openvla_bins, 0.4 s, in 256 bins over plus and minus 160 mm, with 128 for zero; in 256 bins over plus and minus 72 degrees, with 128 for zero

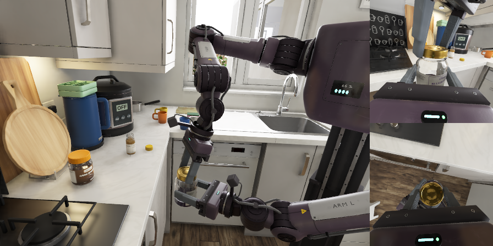R 4 148 580, -30 92 27, -26 -35 90, 60. L 0 200 602, -88 -20 44, 48 -28 83, 69. Camera 477, 4 -94 -34

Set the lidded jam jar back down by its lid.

128 128 128 128 128 128 116 128 128 128 128 128 128 227
